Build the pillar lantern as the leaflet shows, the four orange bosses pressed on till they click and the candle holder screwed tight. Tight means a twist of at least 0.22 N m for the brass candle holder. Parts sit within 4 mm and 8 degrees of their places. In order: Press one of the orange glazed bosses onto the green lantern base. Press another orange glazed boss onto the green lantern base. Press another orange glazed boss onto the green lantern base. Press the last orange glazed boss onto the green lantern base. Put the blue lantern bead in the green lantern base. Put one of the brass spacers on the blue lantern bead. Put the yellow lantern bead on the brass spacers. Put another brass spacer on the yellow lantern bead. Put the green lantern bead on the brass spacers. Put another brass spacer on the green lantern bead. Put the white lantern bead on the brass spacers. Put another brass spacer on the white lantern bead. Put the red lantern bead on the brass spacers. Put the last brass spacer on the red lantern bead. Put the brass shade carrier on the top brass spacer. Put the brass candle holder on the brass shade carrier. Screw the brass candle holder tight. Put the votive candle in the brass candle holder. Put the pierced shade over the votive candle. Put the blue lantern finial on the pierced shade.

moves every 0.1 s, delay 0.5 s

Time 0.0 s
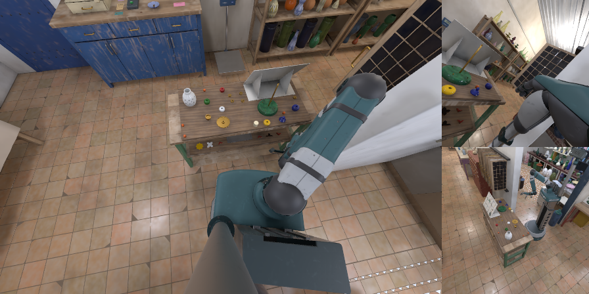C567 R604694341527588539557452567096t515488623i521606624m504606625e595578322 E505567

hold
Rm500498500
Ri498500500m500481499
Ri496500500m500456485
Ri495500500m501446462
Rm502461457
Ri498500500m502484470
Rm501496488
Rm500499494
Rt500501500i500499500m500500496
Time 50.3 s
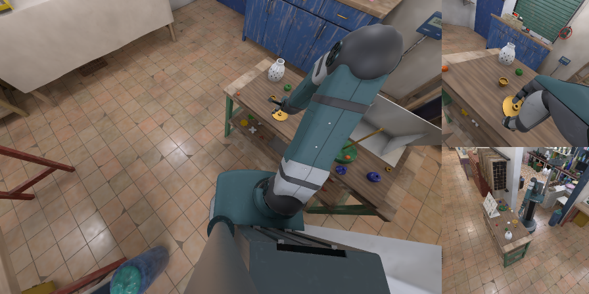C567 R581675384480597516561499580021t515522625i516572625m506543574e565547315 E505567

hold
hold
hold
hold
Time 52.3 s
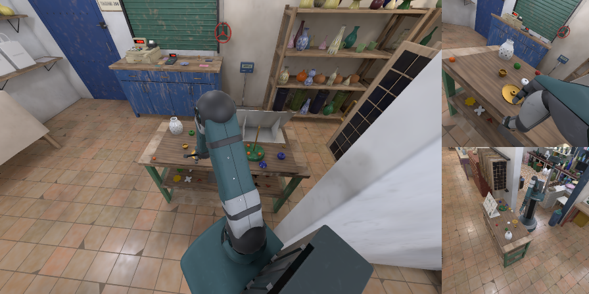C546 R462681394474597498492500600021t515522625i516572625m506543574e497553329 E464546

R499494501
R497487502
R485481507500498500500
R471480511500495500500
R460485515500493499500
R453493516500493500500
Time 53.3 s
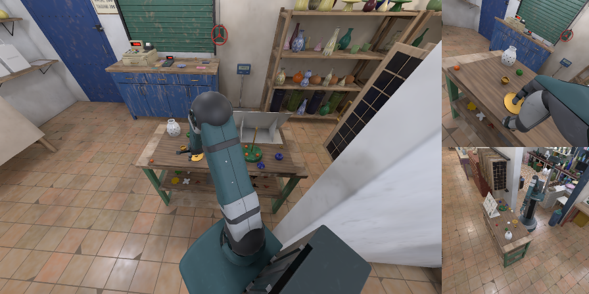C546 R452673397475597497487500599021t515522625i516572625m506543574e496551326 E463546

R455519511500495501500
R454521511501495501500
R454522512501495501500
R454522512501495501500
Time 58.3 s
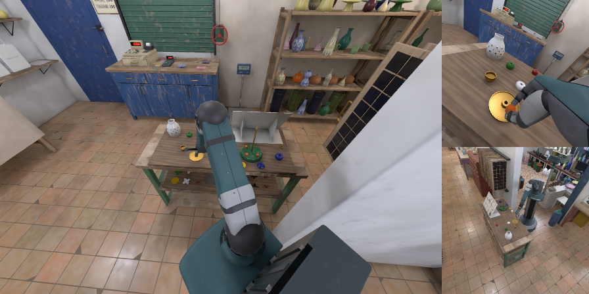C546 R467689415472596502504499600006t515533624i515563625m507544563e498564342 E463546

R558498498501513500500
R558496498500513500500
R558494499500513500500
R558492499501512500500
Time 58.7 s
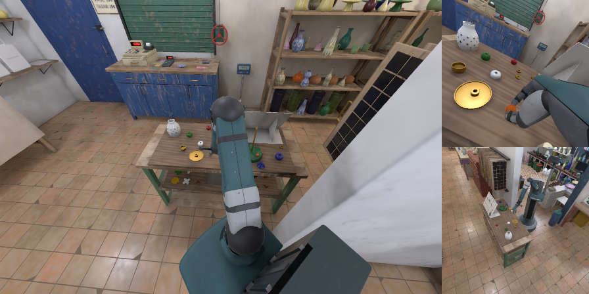C546 R488688415472596507519499598006t515533624i515563625m507544563e506562342 E463546

R558492500501512500500
R558491501500512500500
R557491503500512500500
R557492505500511500500
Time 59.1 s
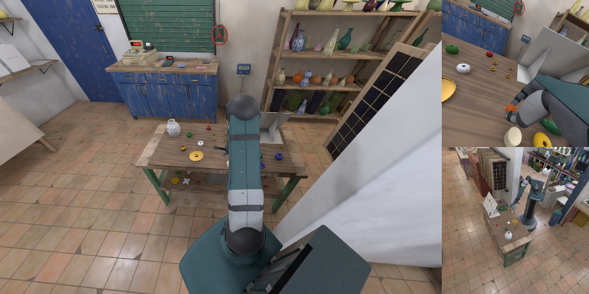C546 R512687415473595513537498593006t515533624i515563625m507544563e517560341 E463546

R557495510500510499500
R555499516499508499500
R550506524499506499500
R542513531498503499500
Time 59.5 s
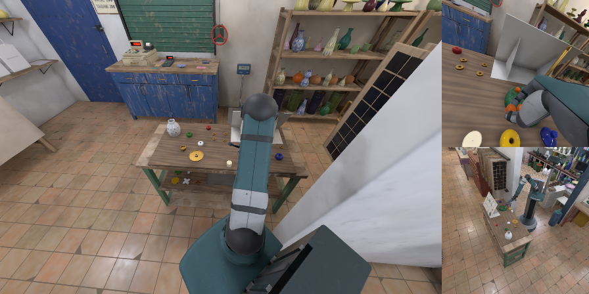C546 R539683415475595519555498583006t515533624i515563625m507544563e530558338 E463546

R532520537497500498500
R523523537498499498500
R513521527499498499500
R505515515
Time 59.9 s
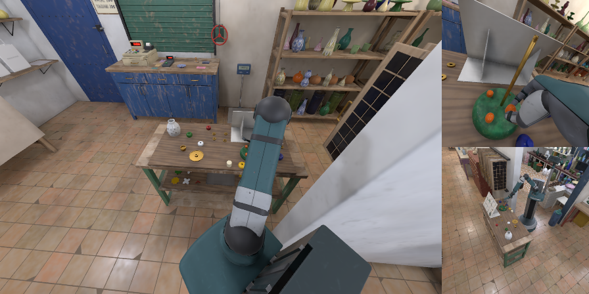C546 R559682421478595521565498576006t515533624i515563625m507544563e537560338 E463546

R501508507500499499500
Rt501517494i503482494m500501500
hold
hold
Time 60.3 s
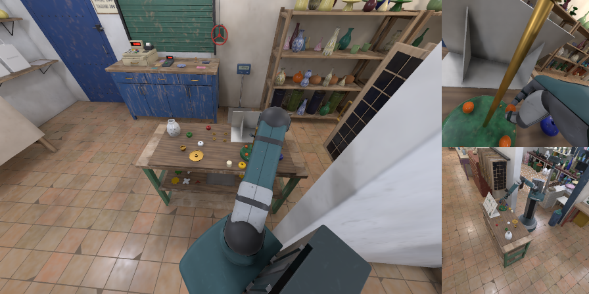C546 R572692436480597517565500576006t515533624i515563625m507544563e545576348 E463546

R498500502
R496501504500499500500
R494502506
R494502507500499500500
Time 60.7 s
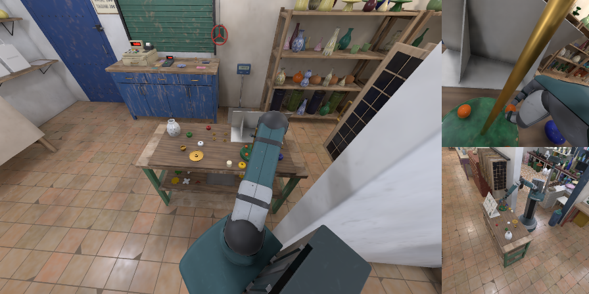C546 R572694439480597516564500577006t515533624i516563625m507545563e545579350 E463546

R495503506
R497505503
R499508501500500500500
R500510501
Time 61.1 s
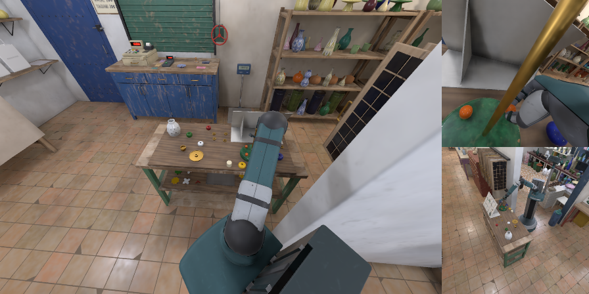C546 R571694440480597516564500577006t515533624i516563625m507545563e545579351 E463546

R500510501
R500509500
R500508499
R500509499
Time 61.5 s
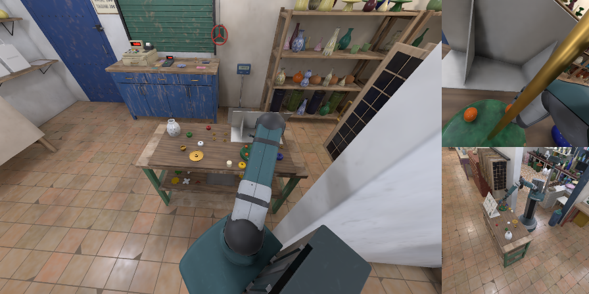C546 R569697442480597516563500578006t515533624i516563625m507545563e544582352 E463546

hold
R499508499
hold
hold
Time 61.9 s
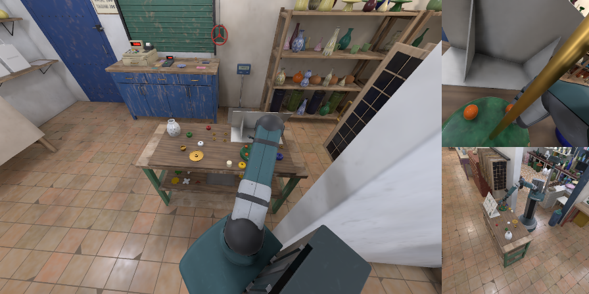C546 R569699442480597517563500578006t515533624i516563625m507545563e544584354 E463546

R499503499t501509498i501491498
R500498499t500499500i500499500
R501493498t500498500i500502500
R505488494501502500500t500496500i500504500
R513482485503505501500t500489500i500510500m500499503
R522480477505509502500t500477500i500522500m500499506
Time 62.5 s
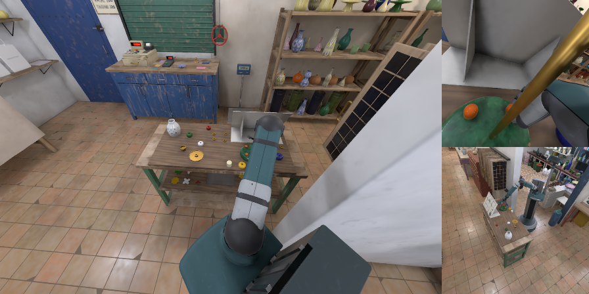C546 R569700442480596517563499578007t515533624i516563625m507545563e545584354 E463546

R529483471506512502500t500478500m500500506
R533487469507514503500i499512500m500500506
R536491471506515504500m500499505
R539493475505515505500i500502500m500499504
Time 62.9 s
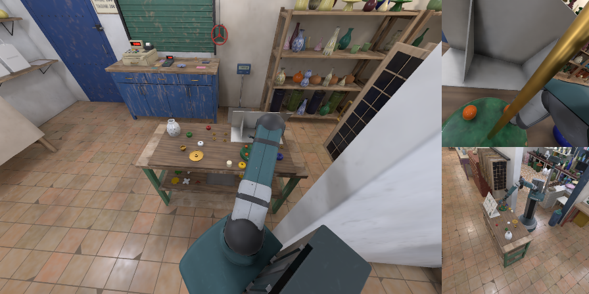C546 R570697441480596517564499577010t515530624i516566625m507545563e545582352 E463546

R540496477505515505500
R539501477505515505500
R537510479504514505500
R532517481504512505500
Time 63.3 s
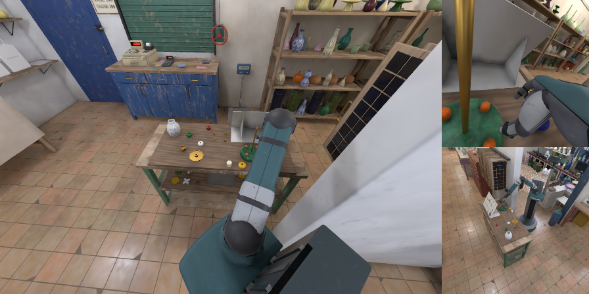C546 R582690430481594529576495565044t515507624i515587626m507544570e549573345 E463546

R522517488503508503500
R512514493501504501500
hold
R502502498
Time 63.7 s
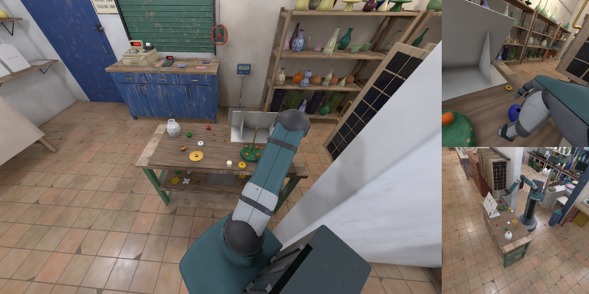C546 R600688419482589542590498544046t515505624i515589626m507543574e558572339 E463546

R501500499
hold
R500501501
R500502504
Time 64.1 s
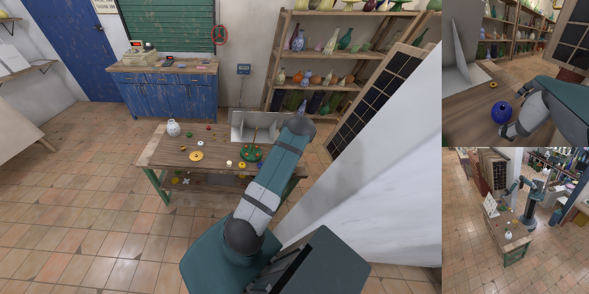C546 R607694415483587547594500534046t515505624i515589626m507543574e562576339 E463546

R499505507
R499509511500499500500
R500513513t500506500i500496500
R500516512500499500500
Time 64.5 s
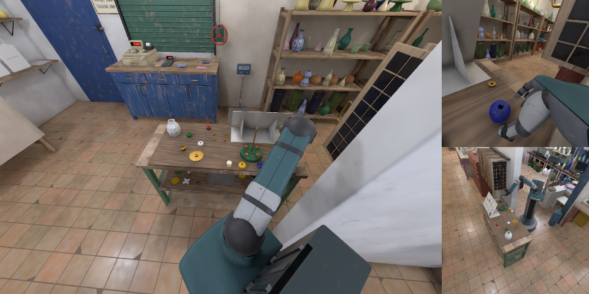C546 R608695415483587547594500534046t515505624i515589626m507543574e562577340 E463546

R499516510500499500500t500505500i500496500
R499513506t500505500i500496500
R500510503i500496500
R500506501t500504500i500496500
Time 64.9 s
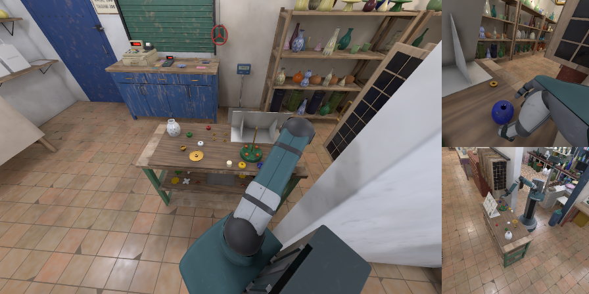C546 R608698418482587547594500535046t515505624i515589626m507543574e563581342 E463546

Rt500499500i500495500
Ri499495500
Rt500502500i500498500
Rt501509499i501494499m500500498
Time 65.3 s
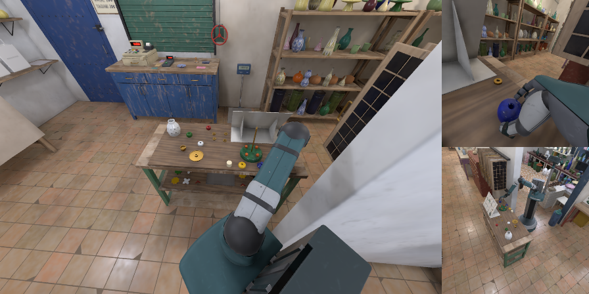C546 R608704422482587546593501536037t515511624i515584626m507543574e563586344 E463546

Rt501514499i501490499m500500497
Rt501514499i501489499m500500497
Rt501515498i501487498m500500497
R500498500i501486498m500500497
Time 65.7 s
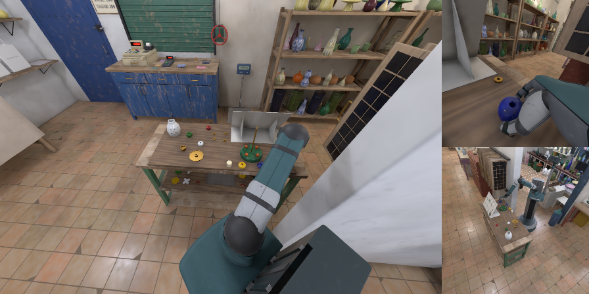C546 R608705422482587546593500536035t515512624i515579626m507543574e564588345 E463546

R499493500t500514498m500500497
R497485500500499499500m500500497
R493472501
R488462500500498500500m500500497
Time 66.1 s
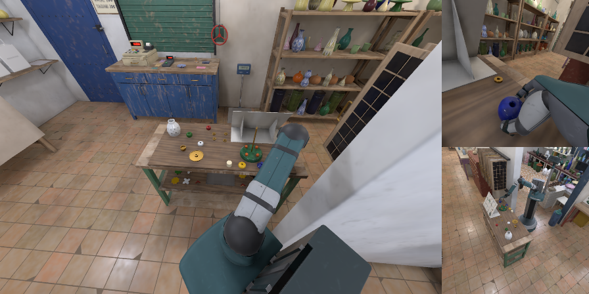C546 R608705422482587546593500536032t515515624i515579625m507544571e564588345 E463546

R484455500500498500500
R481453501500497500500
R479452501500497500500t502514498m500501498
R478452501499497500500
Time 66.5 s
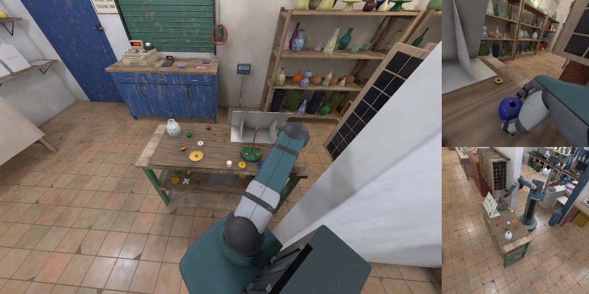C546 R607702422482587546593500537031t514515624i515579625m507544567e563585344 E463546

R479452501499497501500
R479452501500497500500
R478452502500496500500
R477453502500496500500
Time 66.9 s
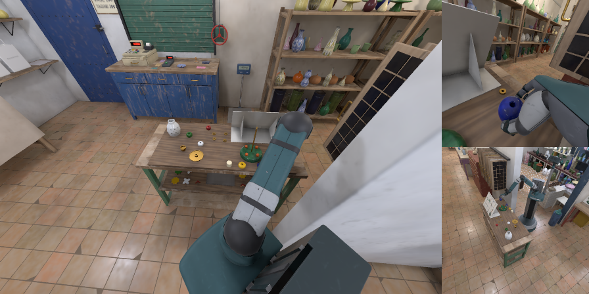C546 R601684422481587546592500539031t514515624i515579625m507544564e556571339 E463546

R475454502500496500500
R474455501499496501500
R470458502499495501500
R467465502500494500500
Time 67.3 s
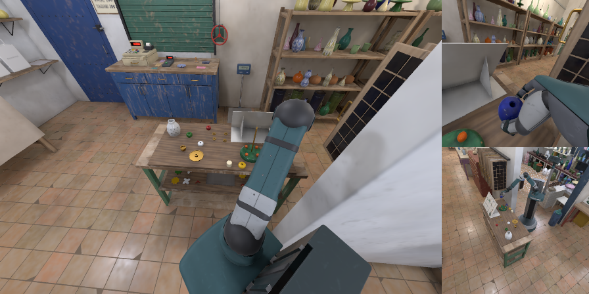C546 R592664422478587545590500544032t514515624i515579625m507545563e548557330 E463546

R466480502500494500500
R468494502500495500500
R476505502500496500500
R486509502
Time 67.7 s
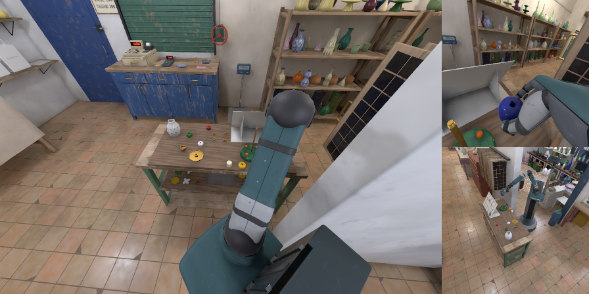C546 R582644422476587543587500549032t514515624i515579625m507545563e539547320 E463546

R493507501500499500500
hold
hold
hold
